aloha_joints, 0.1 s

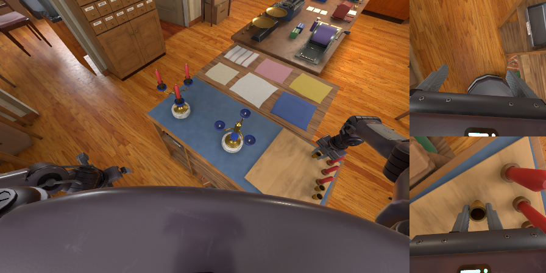R joints 59 51 -99 33 -54 16 -40, 462 -572 804, 1 0 -100, -88 -48 -1, 29. L joints 50 107 -105 137 -25 -40 -48, 233 392 922, 25 18 -95, 57 -82 -1, 110. Torso joints 848. Base. Camera 120 5 1541, 48 4 -88, 8 -100 0
[0.867, 1.872, -1.837, 2.390, -0.439, -0.700, -0.837, 1.00, 1.034, 0.882, -1.730, 0.570, -0.945, 0.273, -0.696, 0.27, 0.848, 0.000, 0.000, 0.000]

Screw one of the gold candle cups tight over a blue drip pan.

[0.867, 1.873, -1.837, 2.390, -0.437, -0.699, -0.839, 1.00, 1.107, 0.917, -1.744, 0.642, -0.998, 0.245, -0.748, 0.21, 0.848, 0.000, 0.000, 0.000]
